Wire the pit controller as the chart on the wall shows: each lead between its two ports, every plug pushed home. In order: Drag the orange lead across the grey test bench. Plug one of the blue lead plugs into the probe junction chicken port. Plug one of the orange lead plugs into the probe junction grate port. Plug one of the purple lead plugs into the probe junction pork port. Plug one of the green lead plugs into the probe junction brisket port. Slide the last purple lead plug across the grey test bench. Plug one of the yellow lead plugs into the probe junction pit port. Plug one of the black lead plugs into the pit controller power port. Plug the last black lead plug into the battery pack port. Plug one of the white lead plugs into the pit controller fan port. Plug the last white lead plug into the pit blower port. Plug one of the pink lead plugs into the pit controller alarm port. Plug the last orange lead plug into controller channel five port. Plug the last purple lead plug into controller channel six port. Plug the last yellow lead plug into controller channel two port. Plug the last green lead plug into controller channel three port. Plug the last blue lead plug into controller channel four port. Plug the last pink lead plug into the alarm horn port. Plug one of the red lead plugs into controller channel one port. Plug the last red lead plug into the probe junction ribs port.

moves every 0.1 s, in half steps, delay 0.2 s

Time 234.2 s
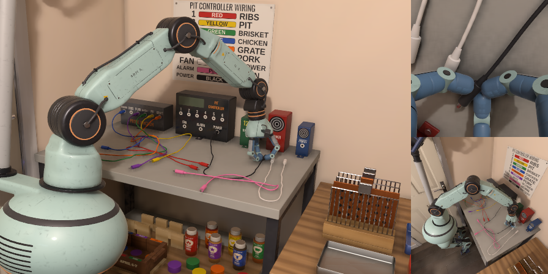C518 R556632609520598493407521529007t500485632i508506631m493507631e482527571

R456446562523476509500t500508496i496492495m502491496
R451472575536472514500t500509495i495492494m503491495
R455506579541470517500t500510494i494491493m504490493
R465532576540470518500t500511494i492490492m505489493
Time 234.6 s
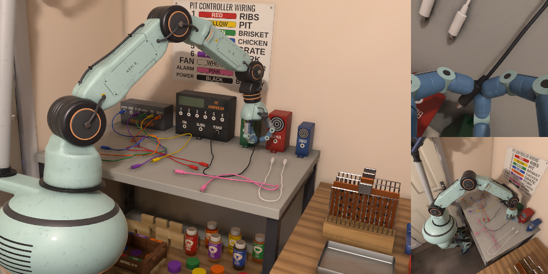C518 R549618618517598505403516520007t500485632i508506631m493507631e476519569

R482546555527480513500t500511493i492490491m506488491
R496548532514492507500t500510494m506488492
R500530516505498503500
hold
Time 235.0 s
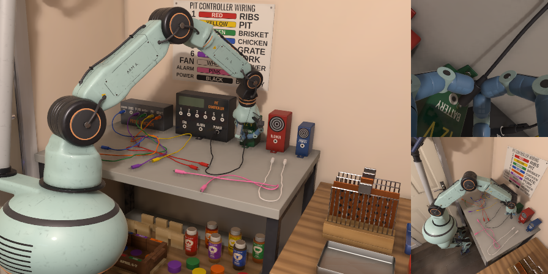C518 R541623634502595532400502502007t500485632i508506631m493507631e478522570

hold
hold
R502502506
R505504512t500511494i493490492m505488492
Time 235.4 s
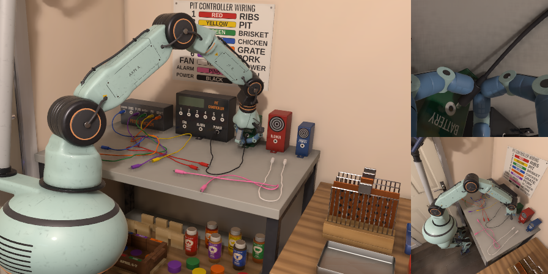C518 R541627636501594534400500501007t500485632i508506631m493506631e480525571

R505504515
R505500512
R504498510
R504500507
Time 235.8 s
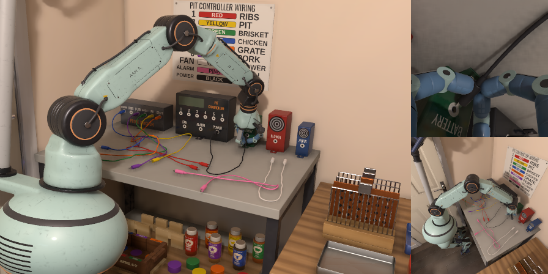C518 R542627638500594534400500501007t500485632i508506631m493506631e480527572

Rm504488493
hold
hold
R500498503
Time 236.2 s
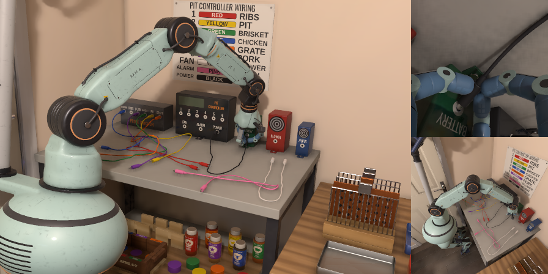C518 R543627639500594534400500501007t500485632i508506632m493506631e481528573

R500498503503500500500
R497494503506500500500i493489492m503487493
R494490502507500499500
R493488504507500499500
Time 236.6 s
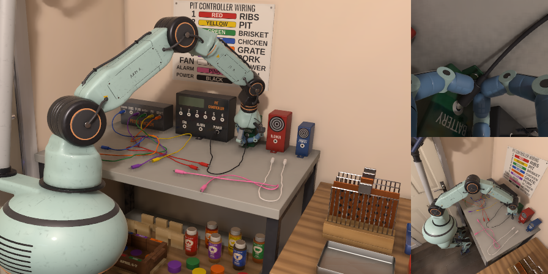C518 R542627639500594535400500501007t500485632i508506632m493506631e481527573

R491484505510500499500
R489482509510500499500
R488480510509500498500t500513491i495489492m504489492
hold
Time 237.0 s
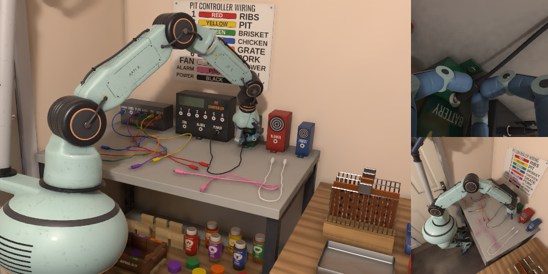C518 R541625639500591541400500502007t500483634i507505631m492504632e479525571

Rt500515488i497489494m505492493
R501492510503498500500t500516488i499490496
Rt500518489i491493493m513496490
hold
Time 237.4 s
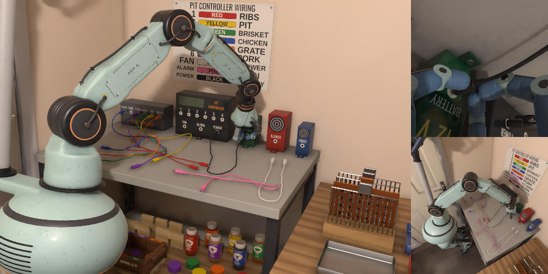C518 R539624640501590543400500502008t500480636i506505629m491502631e478523570

hold
R499492508
R499490508
R501490510
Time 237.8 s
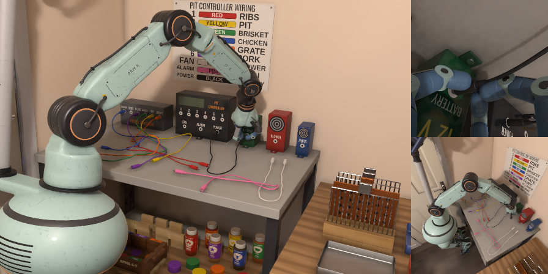C518 R540624640500590543400499502007t500482636i505506629m492504631e478523570

R502490511t500517488i491491492m512493490
R503492516
R506492519
R506492522
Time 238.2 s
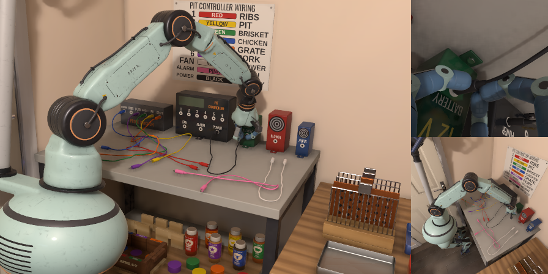C518 R540623640500590543400499502007t500482636i505507629m492504631e479523570

R504494520
R506494522
R507494523
hold
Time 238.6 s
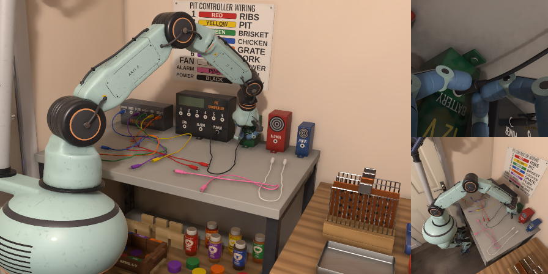C518 R541623641500590543400499502008t500482636i506507629m493505631e479524571

R506494522
hold
hold
R503496516t500515489i490491494m509493492
